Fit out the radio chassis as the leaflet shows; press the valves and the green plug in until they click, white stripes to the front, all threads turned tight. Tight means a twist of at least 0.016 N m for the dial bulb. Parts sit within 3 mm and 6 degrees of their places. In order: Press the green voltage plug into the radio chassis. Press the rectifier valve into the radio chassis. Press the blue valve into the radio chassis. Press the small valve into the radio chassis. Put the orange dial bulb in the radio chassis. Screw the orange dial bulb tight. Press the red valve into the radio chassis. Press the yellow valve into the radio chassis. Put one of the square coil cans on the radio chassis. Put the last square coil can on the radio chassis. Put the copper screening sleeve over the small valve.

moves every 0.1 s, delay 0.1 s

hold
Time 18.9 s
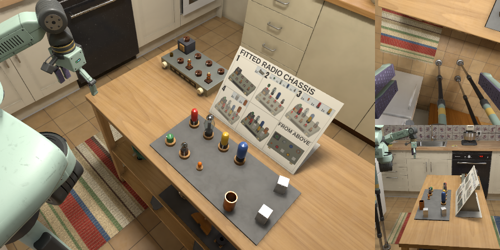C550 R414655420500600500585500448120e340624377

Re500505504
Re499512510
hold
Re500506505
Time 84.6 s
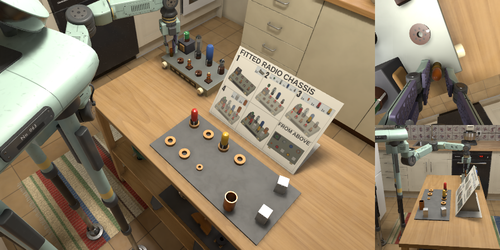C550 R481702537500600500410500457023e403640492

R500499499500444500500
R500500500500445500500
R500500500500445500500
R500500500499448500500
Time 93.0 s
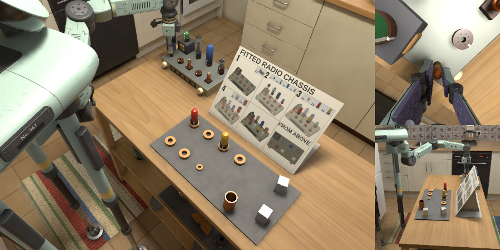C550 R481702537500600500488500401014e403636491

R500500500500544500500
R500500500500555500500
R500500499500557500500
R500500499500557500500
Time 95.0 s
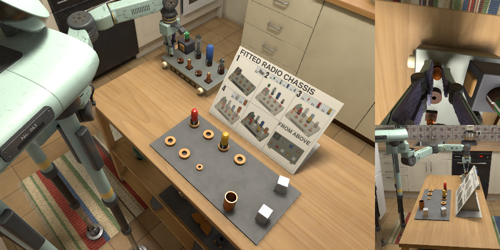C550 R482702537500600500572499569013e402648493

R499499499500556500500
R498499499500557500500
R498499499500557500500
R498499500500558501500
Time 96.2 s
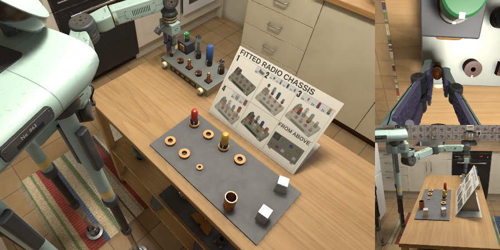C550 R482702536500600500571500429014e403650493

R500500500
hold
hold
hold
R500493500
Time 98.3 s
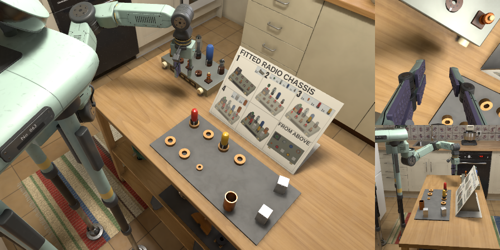C550 R497689475500600501595500469039e409638491

R514498447499489500500
R513498447499489500500
R513499447499489500500
R512500454500490500500
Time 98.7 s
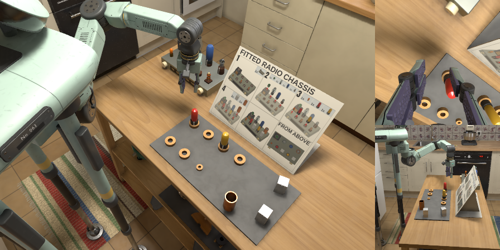C550 R503689453500600500599500485039e421632489

R510502464500492499500
R506505477499495499500
R503507488499497500500
hold
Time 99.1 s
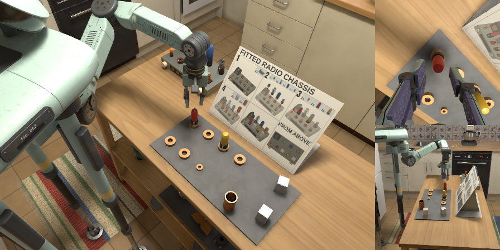C550 R508689437500600501600500497039e432629486

hold
hold
R500500500
hold
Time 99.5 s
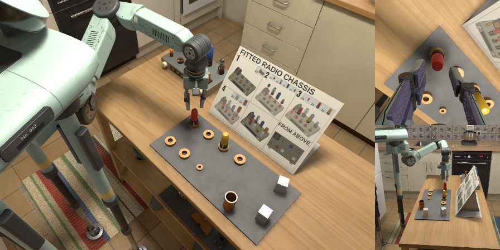C550 R508690436500600500600500498039e433629486

R500503500
R499509500
R499517500
R500524500
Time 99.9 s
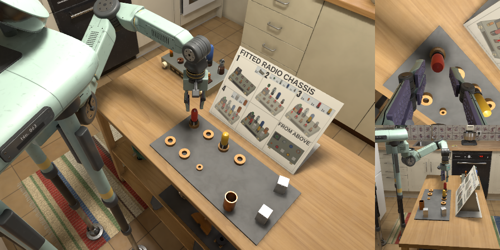C550 R508693436500600500600500498039e433630486

R500527500
R500525500
R500518500
R500511501
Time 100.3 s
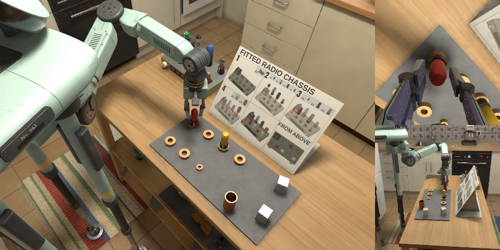C550 R508703436500600500600500498039e434634487

R500506500
R500503500
hold
hold
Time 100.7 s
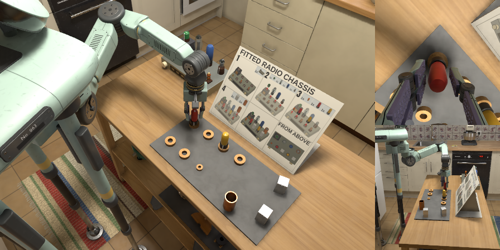C550 R508706436500600500600500498039e435636488

R500500500500500500477
hold
hold
hold
hold
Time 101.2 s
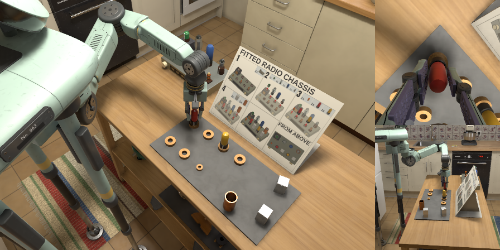C550 R508706436500600500600500498028e435636488

hold
hold
hold
hold
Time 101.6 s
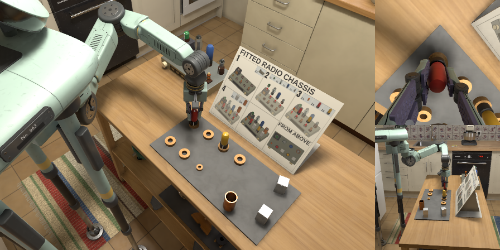C550 R508706436500600500600500498025e435636488

hold
R500493500
R500486501500501500500
R499477506500502500500
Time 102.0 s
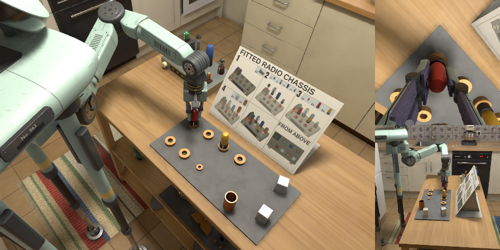C550 R508705436500600500600500498025e435635488

R497472515500503500500
R495472529500506500500
R493476541500510500500
R493483549500512500500
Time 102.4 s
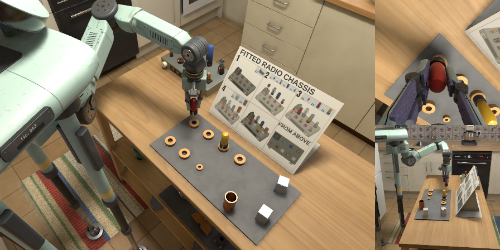C550 R507694442500600500600500493025e429632488

R492489551500512500500
R492491552500512501500
R491492554501512501500
R492493553501512500500
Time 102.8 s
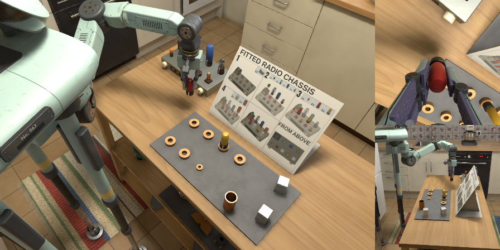C550 R503688463500600499597500475025e417635491

R492494554501512500500
R492494552501512500500
R491493554501513500500
R491493554501513500500
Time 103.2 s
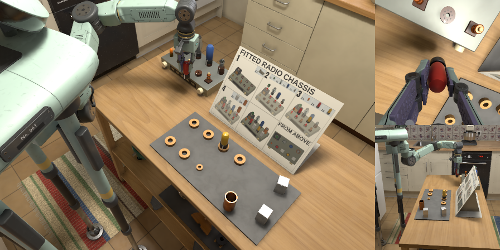C550 R499686486500600499591500459025e410638492

R492493554501513500500
R492495553501512500500
R492497551501512500500
R493503546501511500500
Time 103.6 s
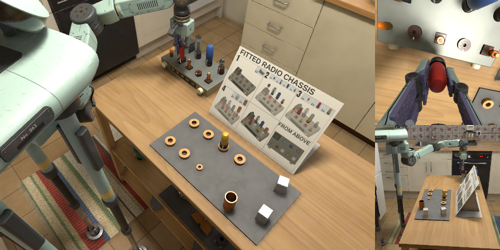C550 R495683508500600499582500443025e408640492

R495510538501509500500
R497515524501506500500
R499516512
R501513503
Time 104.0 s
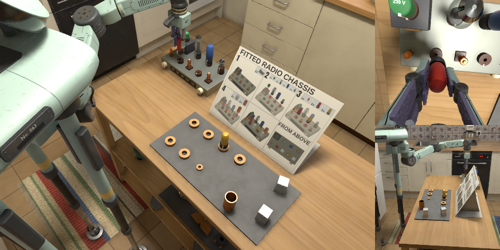C550 R492686524500600499574500433025e410643493

R501510500
hold
R500502500
hold
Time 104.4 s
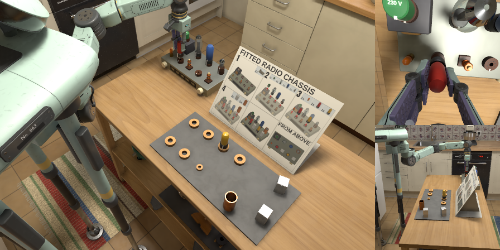C550 R493690525500600500573500432025e410645493

hold
R500502499
R500505499500499500500
R500506500
R500506500
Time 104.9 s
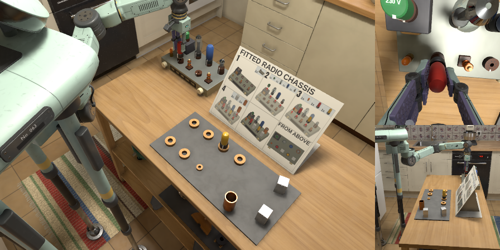C550 R493691525500600500574500433025e409645493

R500507500
R500508500
R500509500
R500511500
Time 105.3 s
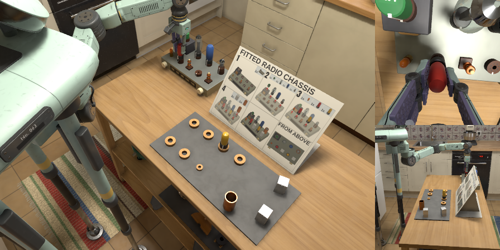C550 R493694525500600500574500433025e409647493

R500513500
R500514500
R500514500
hold
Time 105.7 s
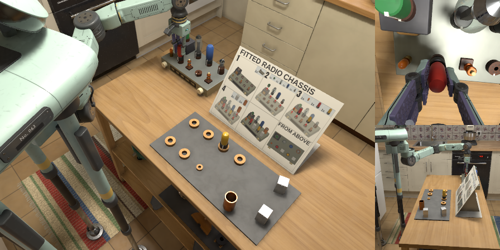C550 R493696525500600501574500433025e409648493

R500506500
R500503500
R500500500
R500498500
